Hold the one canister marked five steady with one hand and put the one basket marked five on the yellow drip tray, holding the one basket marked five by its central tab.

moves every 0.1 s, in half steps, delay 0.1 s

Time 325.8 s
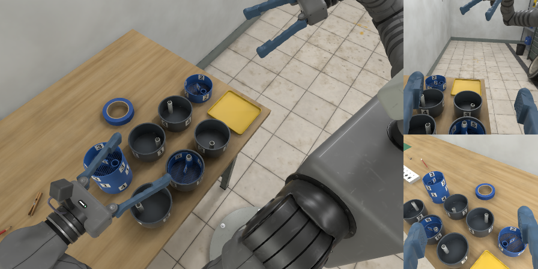C559 R533614392416553489483495598124e648627434 L472629311559517579579511439124e483680234

hold
R497504496 L500504500
R490510493501498498500 L501510503
R478522481505494496500 L502520505497502501500
R463534471509492491485 L501534510496502503500
R447550455515486485500 L503552515494504503500
R433564443519480481486 L504570518491504504500
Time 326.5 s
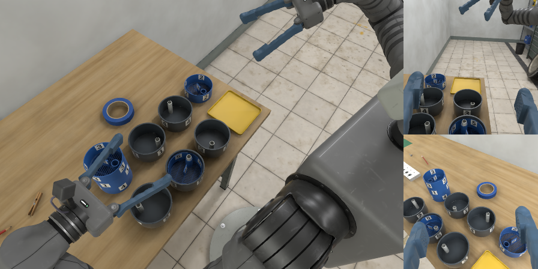C559 R529618389418556488480492598109e640627435 L472632312559519578578511438124e484681232

R428572436522474476500 L506586522487506507500
R429576434523472474487 L507596524485508508500e513496475
R433572434524468472500 L508604527481510510500e505492478
R439570437523468474488 L508608527479512509500e500488479
R442568439523466474500 L508610527478512511500e494486481
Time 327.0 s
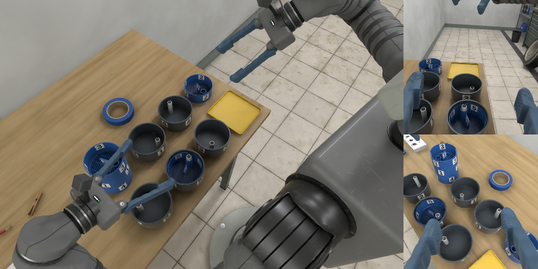C559 R516632376431570483461483591077e615623436 L474650316562528573574509433124e487680228

R447568439522464473489 L511610526478512511500e492486485
R448566440519464474500 L512610527478510511500e492488489
R451566439519462474488 L518608526478510511500e494492494
R454564438516462475500 L521604525481508510500
R457566436515462476487 L523598524484508509500
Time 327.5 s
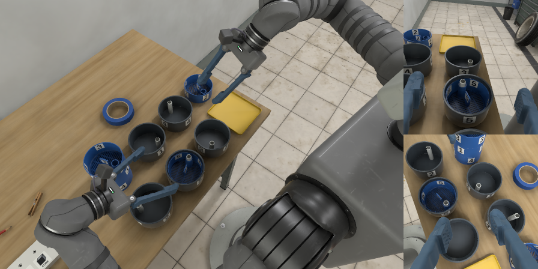C559 R505645364450584480437481575047e594618431 L476671322566542562568503426124e486678226

R460568435513460475500 L523586521487506507500
R463572434513460475500 L520572518490504506500
R466578433511460476500 L516554513
R468586433509460475500 L510538510
R469596435508460477500 L508522507
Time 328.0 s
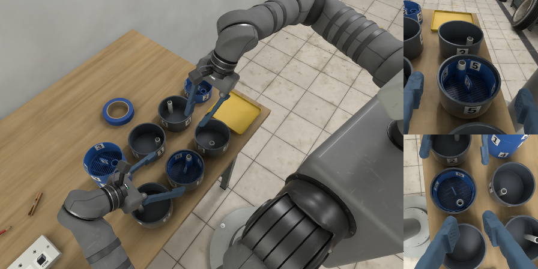C559 R497660352471593477416488554034e575616421 L480686326566549556565500424124e486679226

R473608437505460478500 L503512504499500502500
R478608445503464481500e435542440 L502504501e504506505
R484602455501472485500
R488584468502482492500
R492562477502490496500
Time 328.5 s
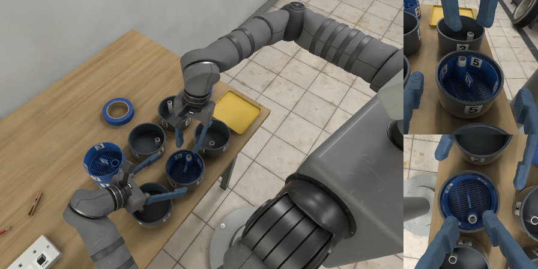C559 R493680341491596475405499531034e562622410 L481688326566550556565500424124e487680227

R495538488
L500500500
R499508497
hold
hold
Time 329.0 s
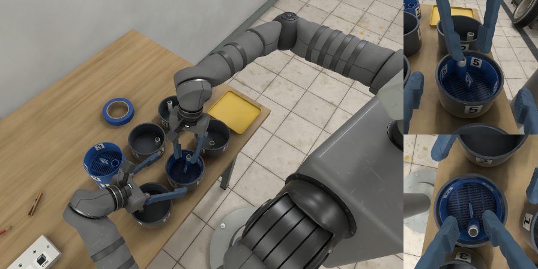C559 R492686338493597476404500528034e561625408 L481688326566550556565500424124e487680227

hold
R500506500 L504506502
R499514497 L508512507
R498528495498502499500 L518526517
R498542492498504499500 L527538526
R496558486 L535542533
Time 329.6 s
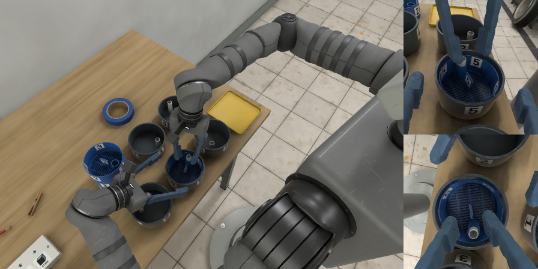C559 R492689338493597475404500529034e561627407 L482691328566550556565500424124e489681228

R495568484 L538542534
R493570483 L534532530
R495564484 L527522522500500500494
R495548488 L517512514
R498534492
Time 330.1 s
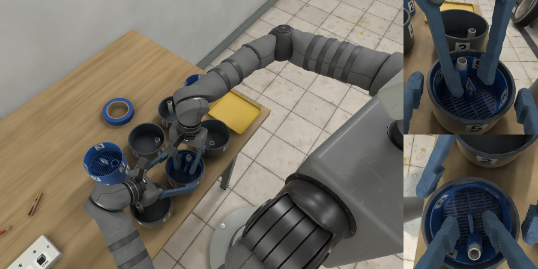C559 R491701335493597475405501530034e560634404 L489697333566550556565500424124e492685230

R498518495
L502502501500500500495
hold
R500502500500500500466
hold
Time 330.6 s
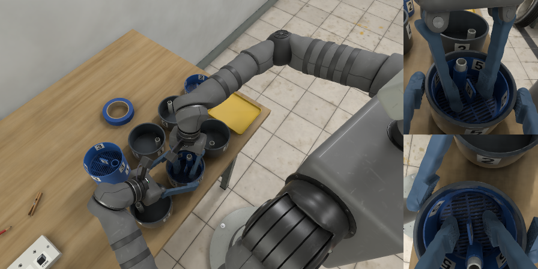C559 R490705334492597475405500530034e560636404 L489698334566550556565500424121e492685230

R500500500
hold
hold
hold
hold
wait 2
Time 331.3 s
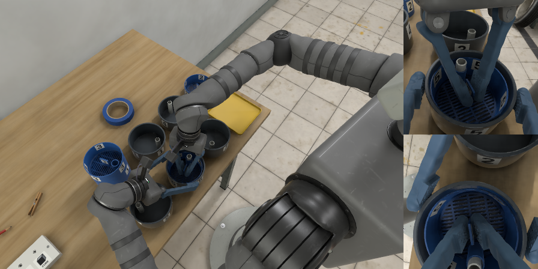C559 R490704334492597475405500530001e560636404 L489698334566550556565500424121e492685230

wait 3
R500492500
R500484500
R500466500
R500450500e499478506
R500432500
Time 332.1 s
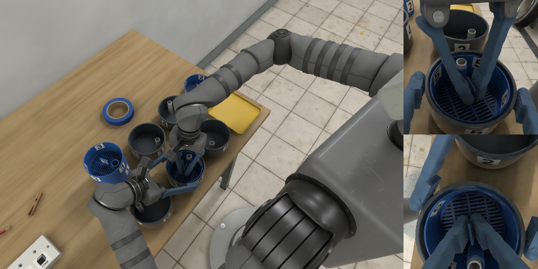C559 R491702334492597475405500530001e560633404 L489698334566550556565500424121e492685230

R499422502
R499422502
R499426502
R500442500
R500458500
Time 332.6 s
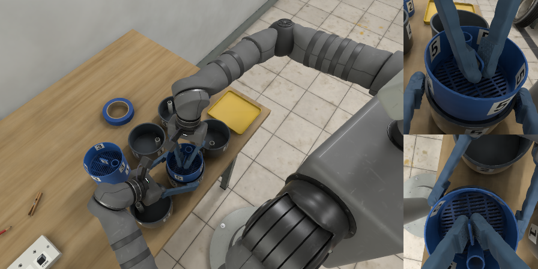C559 R490687334492596475405500530001e559625405 L489698334566550556565500424121e492685230

hold
hold
R500496500
hold
hold
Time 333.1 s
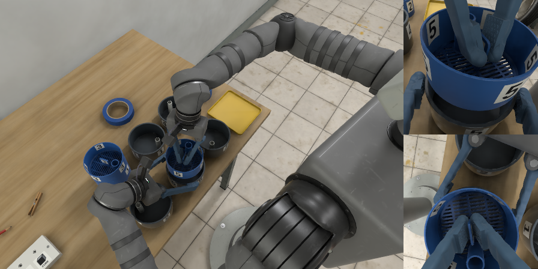C559 R490683334492597475405500530001e558623405 L489698334566550556565500424121e492685230

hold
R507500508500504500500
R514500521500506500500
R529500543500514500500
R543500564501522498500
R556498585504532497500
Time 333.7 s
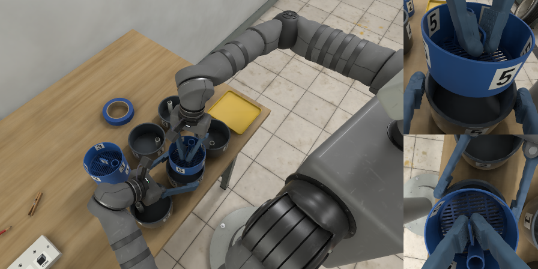C559 R494683339491597476407500536001e563624410 L489698334566550556565500424121e492685230

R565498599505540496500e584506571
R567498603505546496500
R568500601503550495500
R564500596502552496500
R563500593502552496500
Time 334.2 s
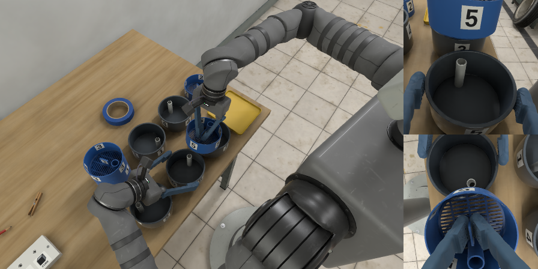C559 R506683359486597481422501563001e581625424 L489698334566550556565500424121e492685230

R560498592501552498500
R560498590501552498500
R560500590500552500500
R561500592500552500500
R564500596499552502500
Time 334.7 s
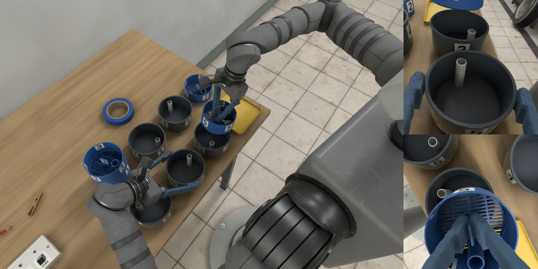C559 R518683377480597487449501586001e600626432 L489698334566550556565500424121e492685230

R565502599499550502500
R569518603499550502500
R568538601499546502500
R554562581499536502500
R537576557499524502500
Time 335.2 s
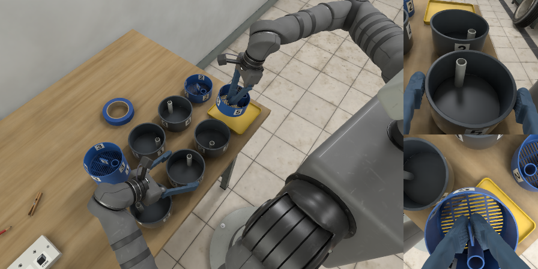C559 R531687396475597493479502598001e623629436 L489698334566550556565500424121e492685230

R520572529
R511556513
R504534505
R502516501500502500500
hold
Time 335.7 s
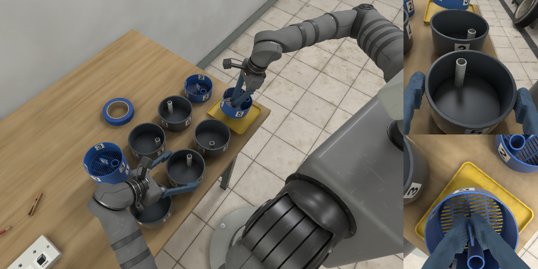C559 R533698400475597494484502599001e628634435 L489698334566550556565500424121e492685230

hold
hold
R499504502502500496500
R501510503503500490500
R502518501505500482500
R504524500507500474500
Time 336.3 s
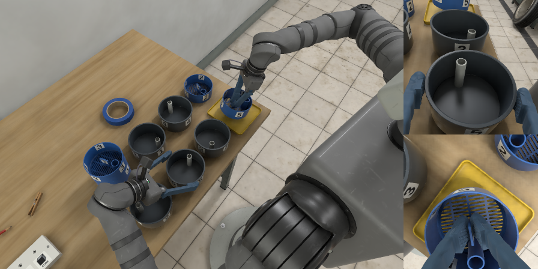C559 R534699400478598496485501599001e625634435 L489698334566550556565500424121e492685230

R503530499507500474500
R502532501507500479500
R502530501
R502524501501500494500e487514495
hold
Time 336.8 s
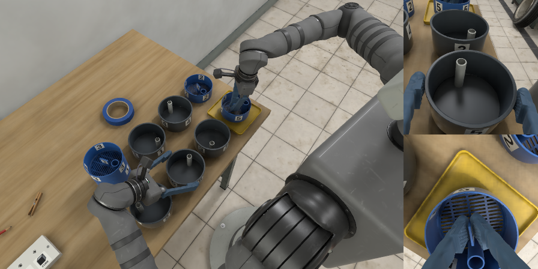C559 R534705400491600499485499599001e616633434 L489698334566550556565500424121e492685230

hold
hold
hold
R501506498501500498524 L500502500500500500510
hold
hold
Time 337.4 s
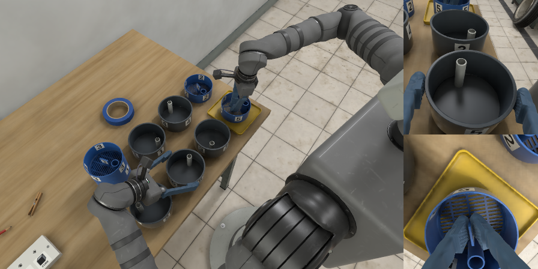C559 R534705400491600499485499599001e617634434 L489698334566550556565500424121e492685230

hold
hold
L500500500
R499496502 L500498500
R502488501 L496492495e499500502
R502474501 L487484491e494496499
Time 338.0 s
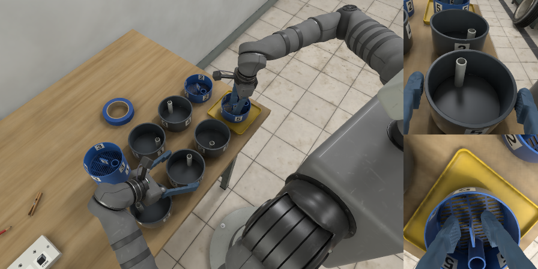C559 R534706400492600500485499599030e616634434 L490698334566550556565500424124e492685230

R504448500 L475470479e486486492
R504420500 L463452468e474476486
R506390501 L450432457e463464480
R507370499 L443416451e455456478
R507368499 L442412452e454454480
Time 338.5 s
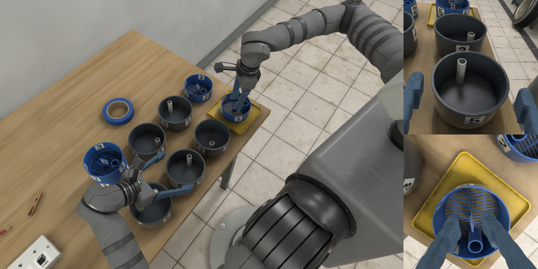C559 R535692400491600500485499599030e617626436 L483690329566550556565500424124e487680228

R507380499 L448420458
R506408501498500499500 L463438468
R504436500 L476456478
R503464499 L486474488
R500482500
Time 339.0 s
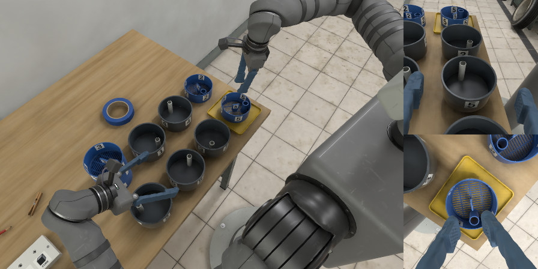C559 R536672400491600499485499599030e617615437 L475676322566550556565500424124e481674225

hold
hold
hold
hold
hold
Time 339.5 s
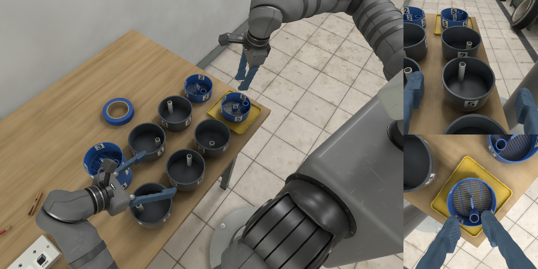C559 R536671400491600499485500599030e617615437 L474675321566550556565500424124e481673225

hold
hold
hold
hold
hold
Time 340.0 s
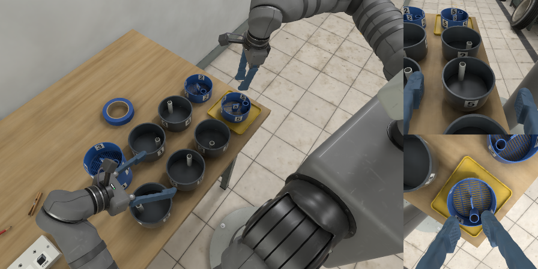C559 R536671400491600499485500599030e617615437 L474675321566550556565500424124e481673225

done
